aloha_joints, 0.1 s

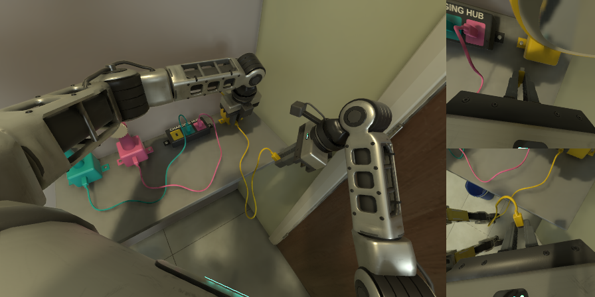R joints 26 1 -20 99 39 -108 127, 429 -18 99, 0 48 -87, 100 0 0, 15. L joints 68 20 -78 65 56 -86 96, 565 153 61, 14 17 -97, 77 -64 0, 11. Torso joints 487. Base. Camera 110 26 513, 57 21 -79, 35 -94 0
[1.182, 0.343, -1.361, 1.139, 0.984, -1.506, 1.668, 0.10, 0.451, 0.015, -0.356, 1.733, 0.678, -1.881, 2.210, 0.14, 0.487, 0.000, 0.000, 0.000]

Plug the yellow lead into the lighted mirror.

[1.181, 0.340, -1.361, 1.133, 0.980, -1.500, 1.667, 0.00, 0.451, 0.015, -0.355, 1.732, 0.678, -1.881, 2.210, 0.00, 0.487, 0.000, 0.000, 0.000]
